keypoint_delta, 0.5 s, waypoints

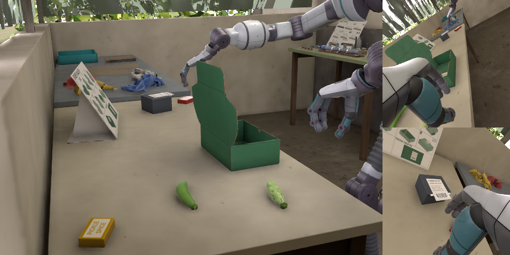R 13 382 2098, -2 100 -1, -97 -1 22, 88, tips 21 3 153, 30 112 155, 6 112 155. L 384 347 1145, -10 99 13, 62 17 -77, 34, tips 21 -30 153, 30 -85 154, 6 -85 155. Base. Camera 1285, -1 28 96, 100 3 0

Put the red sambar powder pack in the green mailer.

R457530610485499472519501533t500501500i500500500m500500500 L500500500503501496497500503t500500501m500500499 B500500500
